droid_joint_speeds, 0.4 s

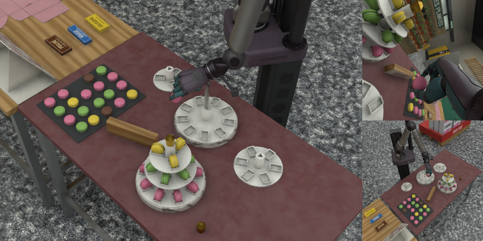R joints -77 31 -18 123 81 -44 -62, 409 285 193, 46 -34 -82, 84 45 29, 23, tips 15 21 124, 15 72 125, 6 45 63, -10 42 56, -22 42 51. Torso joints 752. Base. Camera 664 1455 1439, -15 -64 -75, -98 22 1

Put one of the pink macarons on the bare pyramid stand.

[-0.01, 0.46, 0.25, -0.41, 0.59, -0.17, -0.77, 0.92, 0.000, 0.000, 0.000, 0.000, 0.000, 0.000, 0.000, 0.000, 0.000, 0.000, 0.000, 0.000, 0.000, 0.000, 0.000, 0.000, 0.000, 0.000, 0.000]
